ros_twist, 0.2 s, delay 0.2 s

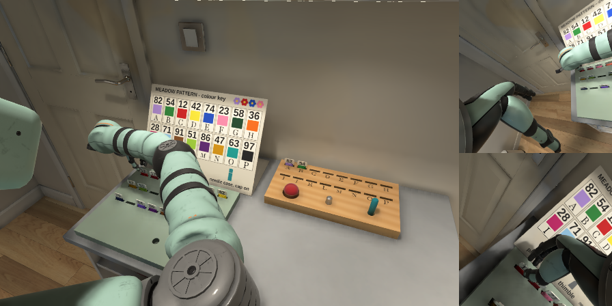R 711 -56 66, 0 0 -100, 83 -56 0, 14, tips 12 26 104, 20 52 105, 5 53 105. L 446 124 344, 0 0 -100, -98 -19 0, 81, tips 13 10 103, 18 -89 104, 3 -90 105. Base. Camera -72 -242 639, 80 -12 -59, -18 -98 -5

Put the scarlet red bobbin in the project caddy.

right_twist: {linear: {x: -0.002, y: -0.008, z: 0.000}, angular: {x: 0.00, y: 0.00, z: 0.00}}
right_gripper: {position: 0.014}
right_thumb: {thumb_x: 0.000, thumb_y: 0.000, thumb_z: 0.000}
right_index: {index_x: 0.000, index_y: 0.000, index_z: 0.000}
right_middle: {middle_x: 0.000, middle_y: 0.000, middle_z: 0.000}
left_twist: {linear: {x: 0.000, y: 0.000, z: 0.000}, angular: {x: 0.00, y: 0.00, z: 0.00}}
left_gripper: {position: 0.081}
left_thumb: {thumb_x: 0.000, thumb_y: 0.000, thumb_z: 0.000}
left_index: {index_x: 0.000, index_y: 0.000, index_z: 0.000}
left_middle: {middle_x: 0.000, middle_y: 0.000, middle_z: 0.000}
cmd_vel: {linear: {x: 0.000, y: 0.000}, angular: {z: 0.00}}
